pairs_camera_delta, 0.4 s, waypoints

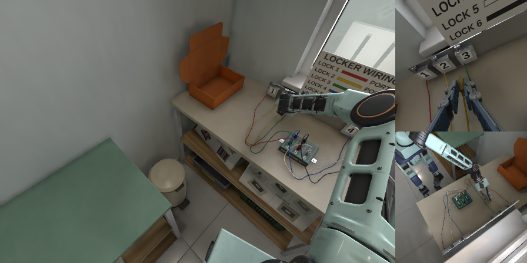R 464 -128 957, 43 -8 90, 68 68 -27, 13. Base. Camera 1538, 0 -62 -78

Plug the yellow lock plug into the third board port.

position x=+19 y=+23 z=-68 rotation rx=+13.5 ry=-9.1 rz=+33.2 grip=-12 | base forward=+0 left=+0 turn_left=+0.0
